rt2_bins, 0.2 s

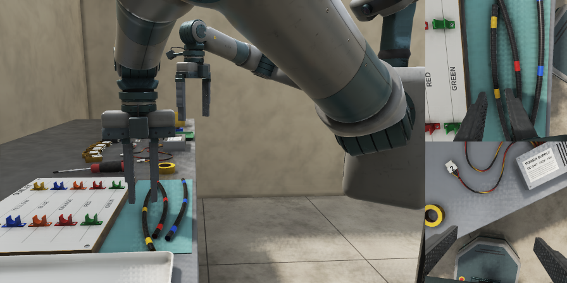R 603 13 149, 0 0 -100, 0 -100 0, 128. L 444 425 40, 0 0 -100, -75 -66 0, 30. Camera 40 837 263, 50 -84 -20, -86 -51 0

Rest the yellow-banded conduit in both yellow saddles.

0 128 128 128 128 128 128 0 128 128 118 128 128 128 194
